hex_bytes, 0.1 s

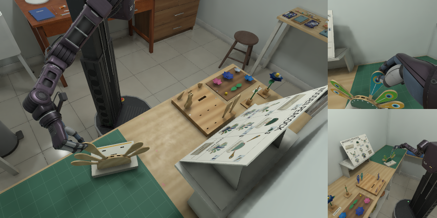R -222 587 302, 72 69 -3, 12 -17 -98, 0, tips 13 33 103, 20 43 104, 5 43 105, -8 35 47, -18 34 43. Base. Camera 791, 6 78 63, 100 -8 0

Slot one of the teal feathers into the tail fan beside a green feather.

7F8805814800800800FFF800800800800800800800800800800800800800800800800800800
